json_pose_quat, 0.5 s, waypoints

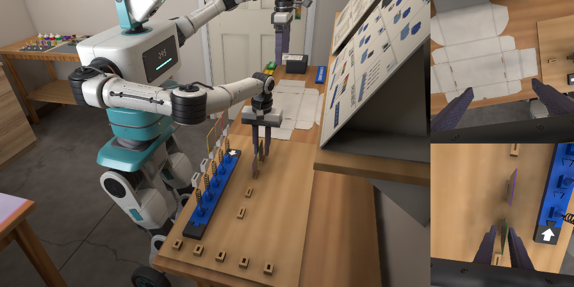R 471 28 52, 0 0 -100, -100 -4 0, 26. L 466 362 284, 0 0 -100, 0 -100 0, 128. Base. Camera 692 -838 700, -35 75 -56, 93 37 -8
{"right": {"position": [0.471, 0.028, 0.052], "rotation": [0.001, -0.720, 0.694, 0.001], "gripper": 0.026}, "left": {"position": [0.466, 0.362, 0.284], "rotation": [0.001, 1.000, 0.001, 0.000], "gripper": 0.128}, "base": [0.000, 0.000, 0.000]}

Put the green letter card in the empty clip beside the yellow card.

{"right": {"position": [0.471, 0.028, 0.056], "gripper": 0.000}}
